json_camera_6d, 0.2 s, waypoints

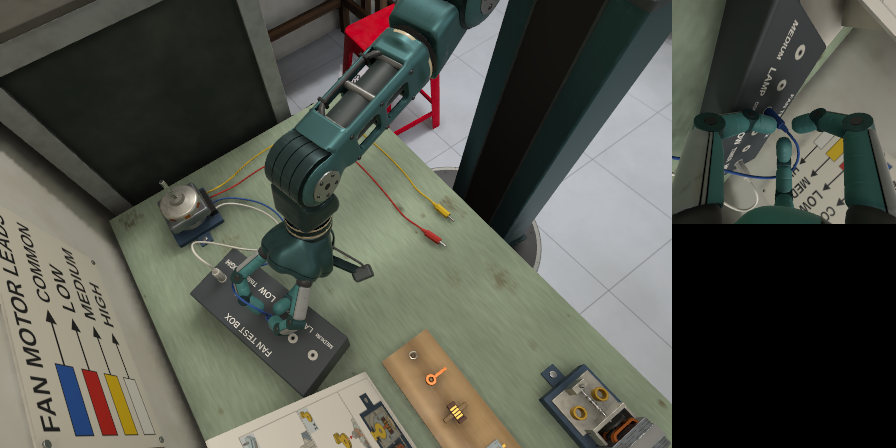R -95 132 551, -41 85 33, -48 10 -87, 21, tips 0 -18 136, 16 9 137, -16 9 137. Base. Camera 623, -10 -46 -88
{"arm": {"position": [-0.095, 0.132, 0.551], "rotation": [0.772, 0.516, -0.370, -0.483, 0.098, -0.870], "gripper": 0.021, "thumb": [0.000, -0.018, 0.136], "index": [0.016, 0.009, 0.137], "middle": [-0.016, 0.009, 0.137]}, "base": [0.000, 0.000, 0.000]}

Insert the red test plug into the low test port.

{"arm": {"position": [-0.059, 0.084, 0.539], "rotation": [0.629, 0.538, -0.561, -0.618, -0.092, -0.781], "gripper": 0.021, "thumb": [0.000, -0.018, 0.136], "index": [0.017, 0.010, 0.136], "middle": [-0.017, 0.009, 0.136]}, "base": [0.001, 0.000, 0.000]}
